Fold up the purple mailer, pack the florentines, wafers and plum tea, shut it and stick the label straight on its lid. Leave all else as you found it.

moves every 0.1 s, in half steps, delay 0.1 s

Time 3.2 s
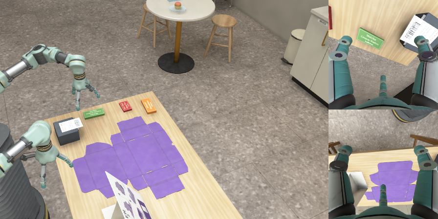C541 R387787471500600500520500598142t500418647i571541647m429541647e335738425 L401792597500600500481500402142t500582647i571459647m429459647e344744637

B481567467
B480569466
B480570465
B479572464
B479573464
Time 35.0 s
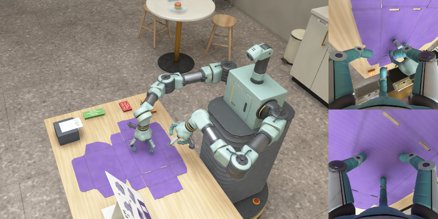C541 R485828539500600500591500542080t500450646i542524645m461523646e515768603 L524805530451585518446487417049t500533633i528483633m472483633e589766461

L502528515496494486500
L502558531491490473500
L501582546489486460500
L500586548488484459500
L501586550488484459500
L503582545490484462500
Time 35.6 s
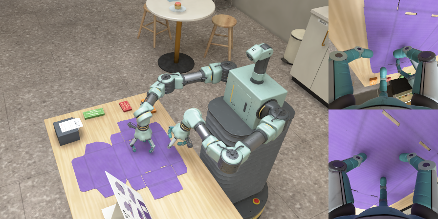C541 R485829539500600500591500542081t500449646i542524645m461523645e515768603 L524819537471595510451494413049t500533633i528483633m472483633e577768474

L502562531493490472500
L499542514496494486500
L497524502
L497520499
L496512498
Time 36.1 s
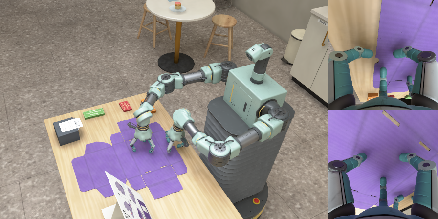C541 R485829539500600500591500542081t500449646i542524645m460523645e515768603 L524831542485599504456497410049t500533633i528483633m472483633e572772481

L496508498
L494502497
L491500496
L487500494
L485500495i500501501
